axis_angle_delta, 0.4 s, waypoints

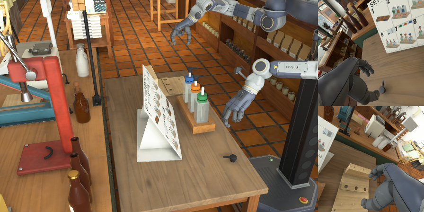R 546 -321 295, 0 0 -100, 93 -36 0, 59, tips 15 10 125, 24 84 125, 6 84 125, -10 40 66, -21 39 59. L 500 281 167, 0 -1 -100, -94 -34 0, 45, tips 14 -16 124, 24 -76 125, 6 -77 125, -10 -40 66, -22 -39 59. Base. Camera 995 1209 861, -17 -84 -52, -98 21 -2

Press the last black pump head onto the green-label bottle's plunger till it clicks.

right position: 0.0 0.0 0.0; rotation: -0.71 0.70 -0.06 0.1; gripper: 6.0; thumb: 0.0 0.0 0.0; index: 0.0 0.0 0.0; middle: 0.0 0.1 0.0; ring: 0.0 0.0 0.0; little: 0.1 0.0 -0.1
left position: -0.4 4.4 -8.8; rotation: 0.03 0.01 1.00 23.1; thumb: 0.0 -0.1 0.0; index: 0.0 0.1 0.0; little: 0.0 0.0 0.0
base: 0.0 0.0 0.0
